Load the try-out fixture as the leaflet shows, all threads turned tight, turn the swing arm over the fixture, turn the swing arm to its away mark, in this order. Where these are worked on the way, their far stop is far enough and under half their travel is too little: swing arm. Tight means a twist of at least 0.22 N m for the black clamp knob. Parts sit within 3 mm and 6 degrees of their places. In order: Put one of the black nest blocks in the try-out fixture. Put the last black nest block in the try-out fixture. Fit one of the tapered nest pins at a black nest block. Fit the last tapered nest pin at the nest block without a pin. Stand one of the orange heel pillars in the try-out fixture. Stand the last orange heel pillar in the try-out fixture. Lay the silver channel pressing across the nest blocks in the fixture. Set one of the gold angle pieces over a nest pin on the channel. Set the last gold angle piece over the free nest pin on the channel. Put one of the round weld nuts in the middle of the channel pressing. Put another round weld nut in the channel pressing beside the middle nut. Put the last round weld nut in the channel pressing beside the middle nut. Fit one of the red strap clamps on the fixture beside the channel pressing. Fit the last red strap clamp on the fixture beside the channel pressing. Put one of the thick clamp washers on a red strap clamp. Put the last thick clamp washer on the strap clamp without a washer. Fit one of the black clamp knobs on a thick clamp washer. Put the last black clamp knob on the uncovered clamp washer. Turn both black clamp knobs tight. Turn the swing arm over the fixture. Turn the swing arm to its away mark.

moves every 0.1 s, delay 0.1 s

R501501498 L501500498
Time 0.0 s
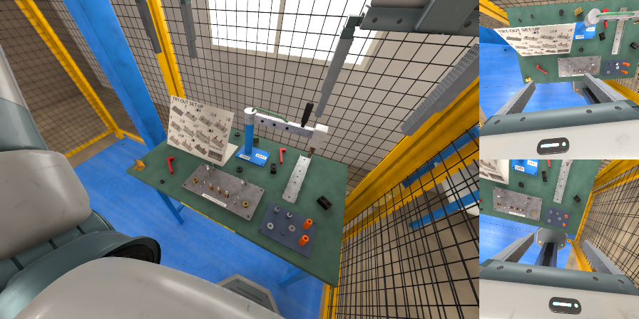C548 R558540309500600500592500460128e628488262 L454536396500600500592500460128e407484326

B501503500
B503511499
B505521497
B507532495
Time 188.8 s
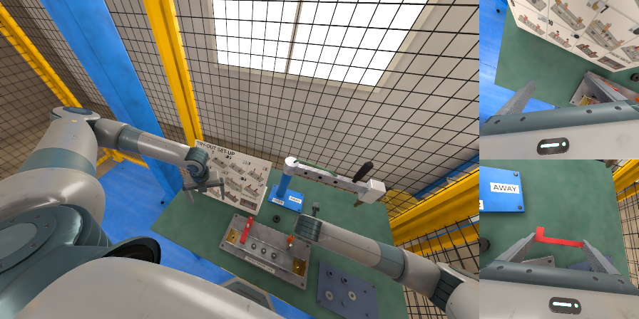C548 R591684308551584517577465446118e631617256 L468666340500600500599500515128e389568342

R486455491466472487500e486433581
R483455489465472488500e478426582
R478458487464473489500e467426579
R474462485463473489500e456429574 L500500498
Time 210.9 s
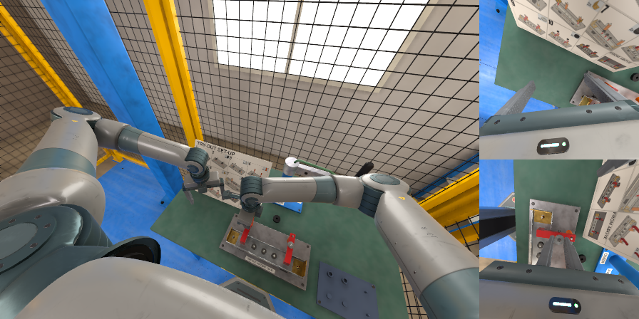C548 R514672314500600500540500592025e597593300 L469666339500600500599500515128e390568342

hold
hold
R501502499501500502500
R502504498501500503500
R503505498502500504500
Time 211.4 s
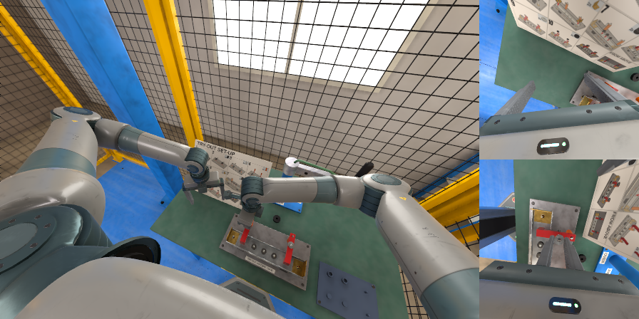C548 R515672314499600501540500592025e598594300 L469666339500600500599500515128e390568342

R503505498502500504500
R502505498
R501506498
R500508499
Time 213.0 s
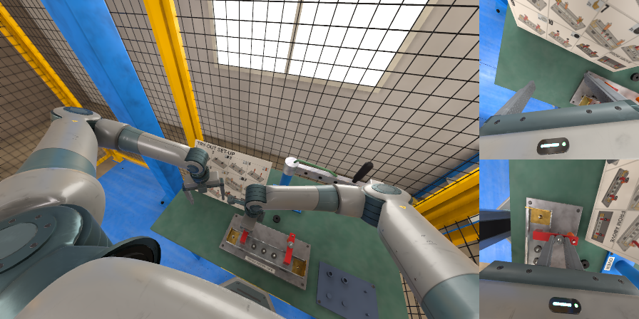C548 R515681314495600502540500592036e600599297 L468666339500600500599500515128e390568342

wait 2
R500504498
R500498498
R501489498
R502477498501496500500
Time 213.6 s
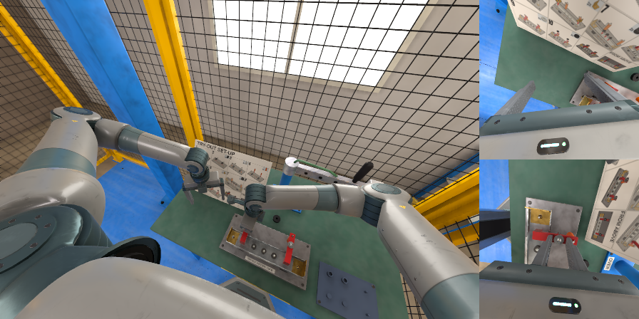C548 R515680314496600502540500592036e600599297 L469666339500600500599500515128e390568342

R506468501501491500500
R517474505501482499500
R529487511501475499522
R541505517500467498500
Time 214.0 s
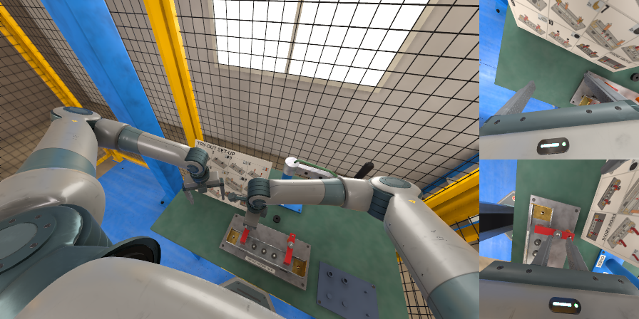C548 R519672316496600502525499597051e604591298 L469666339500600500599500515128e390568342

R550519521500461498500e529479494
R553530523500457498500e526483493
R554535523501456498500e524487492
R551537521501457498500
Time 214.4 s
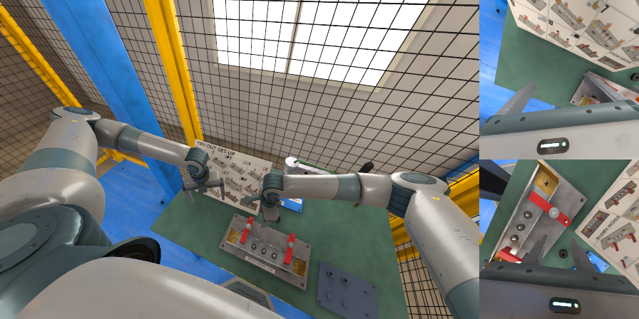C548 R534679323497600500482499598058e612586296 L468666339500600500599500515128e390568342

R548536520501459498500
R541532517500464498500
R534528514500470499500
R523521509500479499500
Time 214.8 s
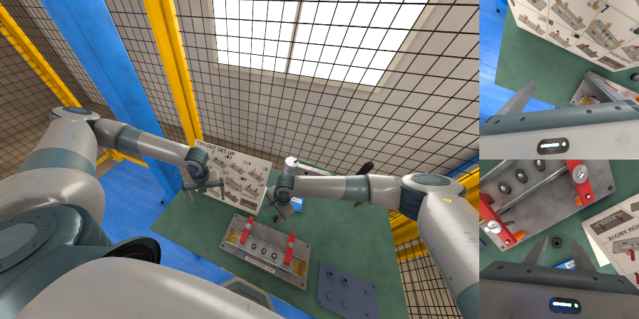C548 R548689329499600500444500583058e616585294 L468666339500600500599500515128e389568342

R515516505501486499500
R508509502501492500500
R504505500
hold
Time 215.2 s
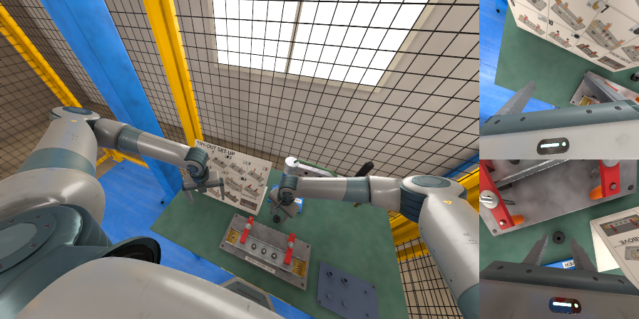C548 R552693330500600500434500575058e617586293 L468666339500600500599500515128e389568342

hold
R501501499
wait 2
R500504499
R500508499500499499500
R500515499
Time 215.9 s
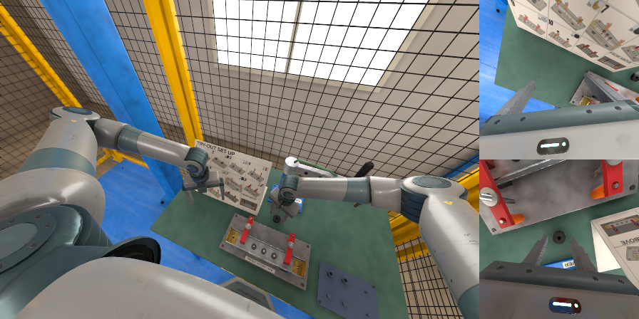C548 R552694330499600500434500575058e617587293 L468666339500600500599500515128e390568342

R501520499
R501521498
R501518498
hold
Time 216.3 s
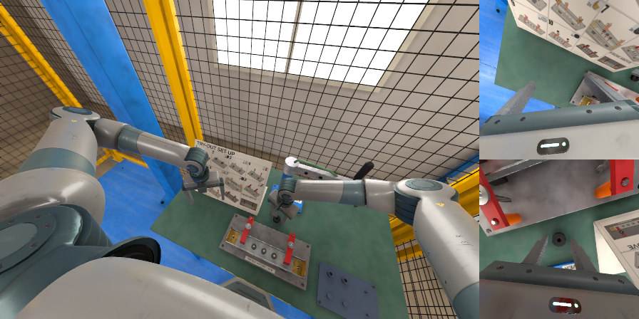C548 R552700330500600500433500574058e615590293 L468666339500600500599500515128e390568342

hold
R500502499
hold
R500501499500500500460
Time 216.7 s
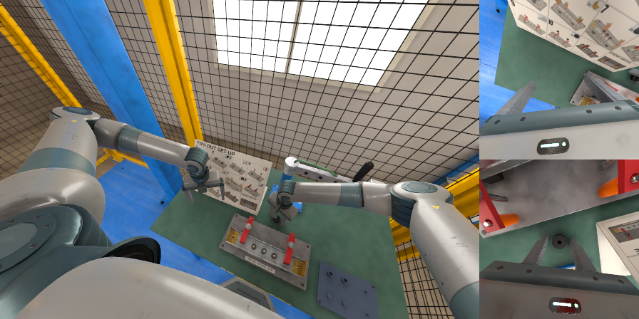C548 R552701330500600500433500574058e614591292 L468666339500600500599500515128e390568342

R500501499500500500460
R500501499500500500460
R500501499500500500490
R500501499500500500490
R500501499500500500490
hold
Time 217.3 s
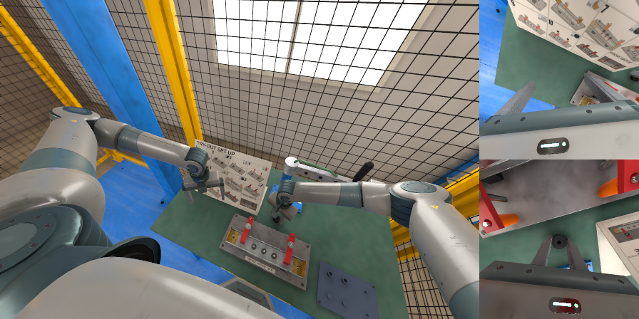C548 R552701330501600500433501574037e614591293 L468666339500600500599500515128e390568342

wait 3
R501493498500498500500 L501493499500504500460
R501484498500495500500 L502483500501508499460
R502467495501484500500e510470506 L506465503501515498460
R502453490500473500500 L511451507501522498470
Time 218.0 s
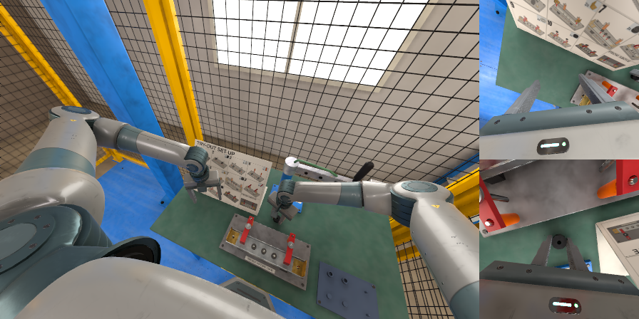C548 R552699330501600500431501572037e615588293 L469663339501600500600499510088e389565342

R504445480500463500500 L520443515501527497500e506467507
R506444469499458500500 L529443523501531497500e515466513
R509452456499455500500 L538450532502532497500
R510461446499454500500 L545458538502532497500
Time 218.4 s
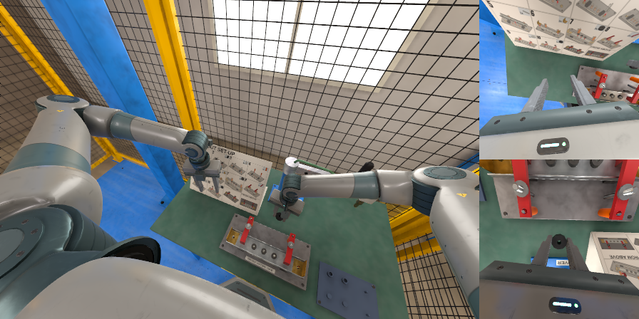C548 R553682324501600501409500541037e622573294 L475646345504600501598496481058e392556345

R511471440499455500500 L550468543502532496500
R511479439499457500500 L553475546503532496500
R509486444499463500500 L555483548503532496500e547490524
R508491452499469500500e509487493 L555488549504532496500e549492523
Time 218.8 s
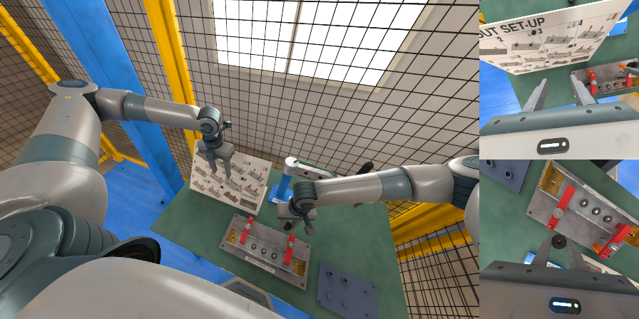C548 R556673307500600501400500493037e629565290 L490636359508600500585493448058e403551352

R506496465499478500500e507489496 L556491549504532496500e551494523
R504500477499485500500 L556493550505532496500e551497519
R502501487 L557493550506532496500
L557496550506532496500
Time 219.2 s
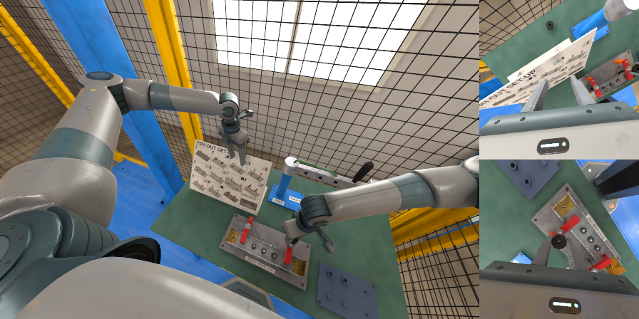C548 R557671296500600500405500469037e630562289 L507632374512599500562492422058e419550358

R501501496500498500500 L557501549506532496500
L555508549507532496500
L552520546507532496500e559519509
L549532543507530496500e557524505
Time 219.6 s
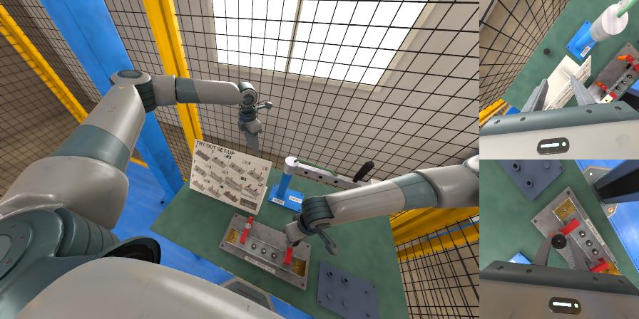C548 R557670295500600500406500467037e630562289 L525632390517599500531495405058e437553362

L542545537506522497500e555530502
L535556531e554537499
L526566523503505499500e548541496
L519571517
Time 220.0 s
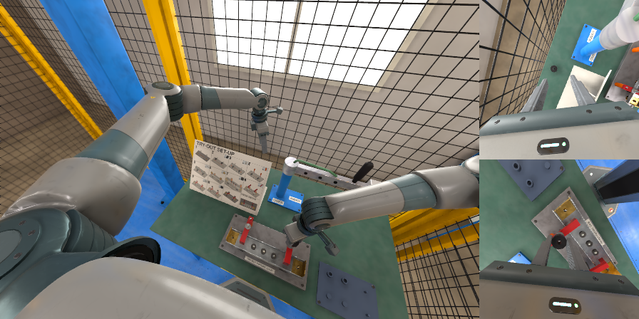C548 R557671295500600500406500467037e630563289 L539646402520598500507498400058e454564362

L512574511
L507575507
L503575503
L500572501e530544484
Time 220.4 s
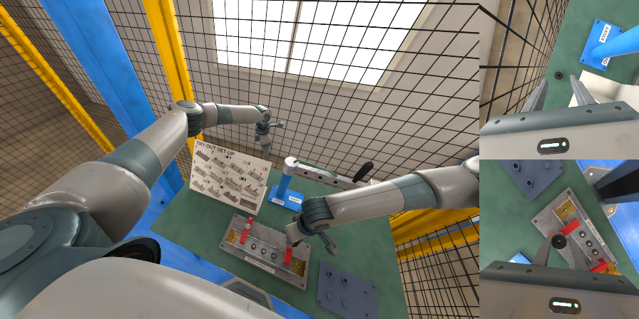C548 R557671295500600500406500467037e630562289 L543668406520598500507499400058e464578358

L499564499e528538484
L498553499
L498539499
L498526498
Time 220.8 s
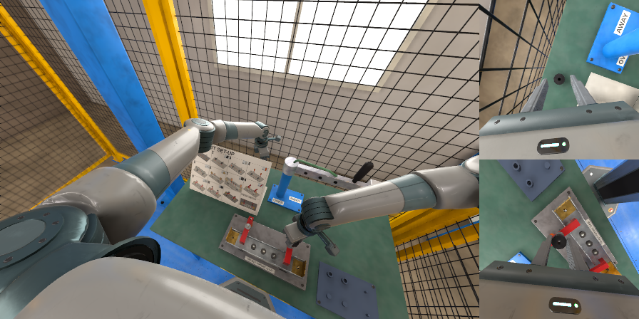C548 R557671295500600500406500467037e630562289 L544688406520598501507499400058e471589354

L498515498
hold
L499503499
hold
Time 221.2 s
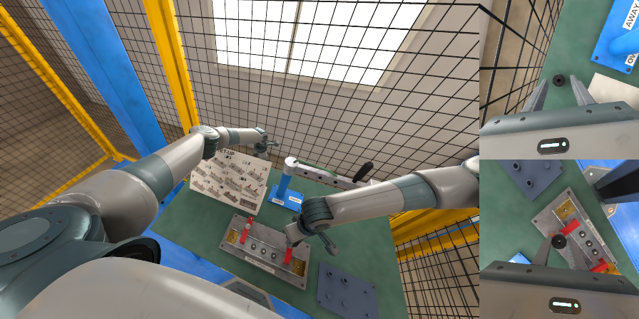C548 R557671295500600500406500467037e630562289 L543693406520598501507500400058e472592353

hold
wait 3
R498500499 L499500498
hold
hold
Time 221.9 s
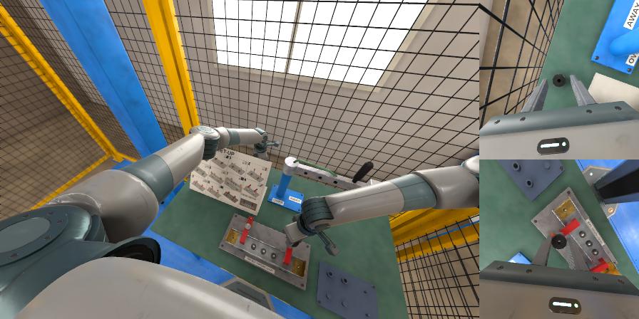C548 R557671295500600500406500467037e630562289 L543693407520598501507500400058e472592353

R499501499
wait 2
R499504498
R499508498
R499511498
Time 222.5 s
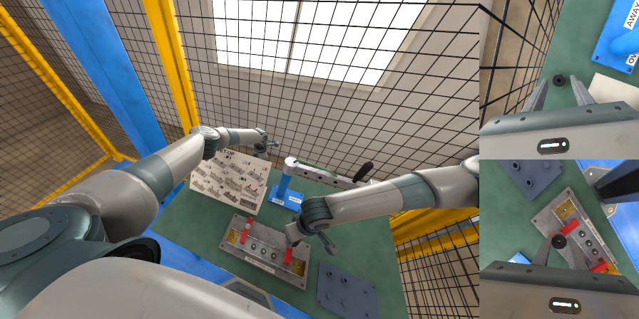C548 R557672295500600500406500467037e629563289 L543693407520598501507500400058e472592353

R500513499
R500513499
R500514500
R499512499
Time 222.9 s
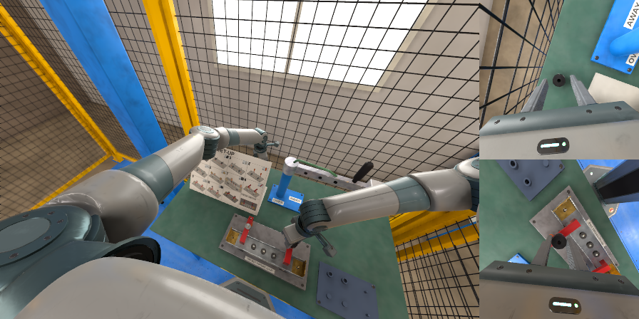C548 R557675295500600500406500467037e629566289 L543693407520598501507500400058e472592353

R499509499
hold
hold
hold
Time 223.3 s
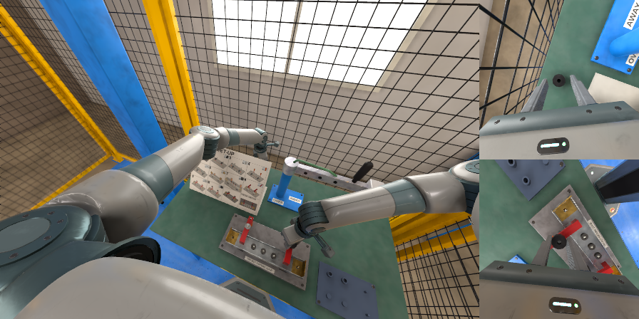C548 R557677295500600500406500467037e629567289 L543693407520598502507500400058e472592353

L499503499
L500507499500501500500
L501514499
L501520499
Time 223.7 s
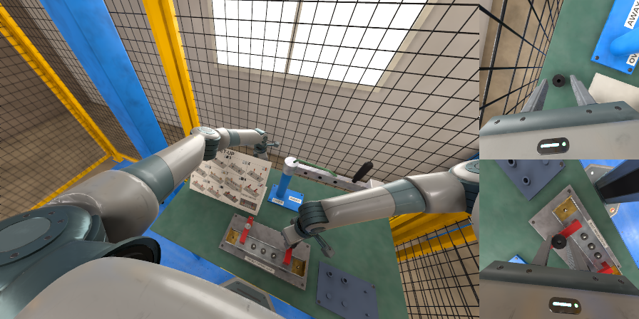C548 R557677295500600500406500467037e629567289 L543695407520598501506500400058e474593352

L501520499
L500517499
hold
L499505499
